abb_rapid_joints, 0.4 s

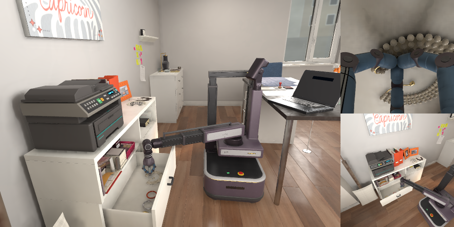R joints 64 144 144 0 -90 -144, 373 -652 9, 0 0 -100, 18 98 0, 3, tips 0 -9 133, 8 4 133, -9 5 133. Torso joints 83. Camera 1621 -246 920, -93 -17 -31, -16 99 -4
MoveAbsJ [63.7,143.9,143.9,0.1,-90.0,-143.6], vmax, fine, tool0;
g_MoveTo 2.9;
Set_thumb [0.0,-9.4,132.7];
Set_index [7.9,4.1,132.7];
Set_middle [-8.7,4.8,133.4];
Set_torso [82.8];

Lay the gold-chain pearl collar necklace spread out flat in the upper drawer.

g_MoveTo 9.2;
Set_thumb [0.0,-13.3,132.9];
Set_index [11.6,6.2,132.8];
Set_middle [-11.0,6.0,133.6];
